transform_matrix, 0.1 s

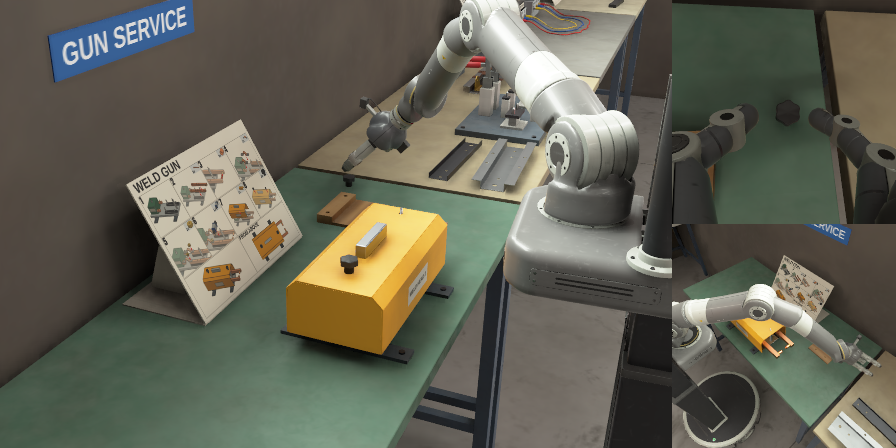R 653 -596 83, 67 -17 -72, -16 -98 8, 47, tips 0 -36 176, 30 125 157, 0 34 178, -30 125 157. Base. Camera 20 1340 851, 30 -85 -42, -94 -34 0
matrix: 0.722 -0.165 0.672 0.653 -0.068 -0.983 -0.168 -0.596 0.689 0.076 -0.721 0.083; gripper: 0.047; thumb: 0.000 -0.036 0.176; index: 0.030 0.125 0.157; middle: 0.000 0.034 0.178; ring: -0.030 0.125 0.157
base: 0.000 0.000 0.000

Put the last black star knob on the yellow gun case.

matrix: 0.703 -0.204 0.682 0.664 -0.085 -0.975 -0.204 -0.609 0.707 0.086 -0.702 0.058; ring: -0.030 0.125 0.156
